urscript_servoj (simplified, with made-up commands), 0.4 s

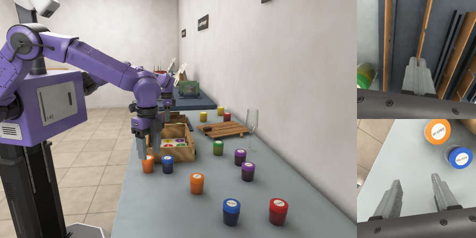R joints 139 -3 14 77 12 -73 61, 581 -140 109, 0 0 -100, 40 92 0, 51. L joints 135 76 40 107 -52 -97 77, 460 403 42, 0 0 -100, -36 93 0, 2. Torso joints 694. Base. Camera 857 -769 434, -26 92 -30, 96 27 -1
right: servoj([2.4200, -0.0550, 0.2466, 1.3497, 0.2121, -1.2706, 1.0565])
right: rq_move(116)
left: servoj([2.3529, 1.3207, 0.6938, 1.8661, -0.9127, -1.7014, 1.3379])
left: rq_move(249)
set_torso([0.694])
set_base([0.000, 0.000, 0.0000])

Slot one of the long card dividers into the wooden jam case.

right: servoj([2.4186, -0.0548, 0.2464, 1.3480, 0.2122, -1.2713, 1.0563])
left: servoj([2.4765, 1.2015, 0.7526, 1.8484, -0.6799, -1.8722, 1.2882])
left: rq_move(255)
set_base([0.000, 0.000, 0.0001])
